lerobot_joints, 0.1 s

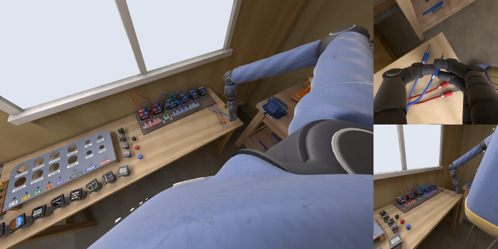R joints 91 65 -129 103 -72 -13 -21, 528 -624 49, -21 -27 -94, -86 51 5, 0, tips 0 -12 159, 15 4 158, -15 14 161. Torso joints 919. Base. Head -24 57. Camera 122 -39 872, 50 -21 -84, -40 -92 0
{"j1.pos": 90.5, "j2.pos": 65.0, "j3.pos": -128.9, "j4.pos": 102.8, "j5.pos": -71.8, "j6.pos": -13.1, "j7.pos": -20.9, "grip.pos": 0, "thumb_x.pos": 0.0, "thumb_y.pos": -12.4, "thumb_z.pos": 158.6, "index_x.pos": 15.2, "index_y.pos": 4.2, "index_z.pos": 157.6, "middle_x.pos": -15.2, "middle_y.pos": 14.0, "middle_z.pos": 160.9, "t1.pos": 919.4, "forward.pos": 0.0, "left.pos": 0.0, "turn_left.pos": 0.0, "pan.pos": -23.5, "tilt.pos": 56.6}

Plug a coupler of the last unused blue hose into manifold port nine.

{"j1.pos": 94.6, "j2.pos": 69.0, "j3.pos": -126.6, "j4.pos": 108.0, "j5.pos": -70.2, "j6.pos": -13.0, "j7.pos": -23.6, "grip.pos": 0, "thumb_x.pos": 0.0, "thumb_y.pos": -4.8, "thumb_z.pos": 154.0, "index_x.pos": 15.2, "index_y.pos": 4.3, "index_z.pos": 158.5, "middle_x.pos": -15.2, "middle_y.pos": 2.1, "middle_z.pos": 154.8, "t1.pos": 920.3, "forward.pos": 0.1, "left.pos": 0.0, "turn_left.pos": 0.0, "pan.pos": -23.4, "tilt.pos": 56.6}
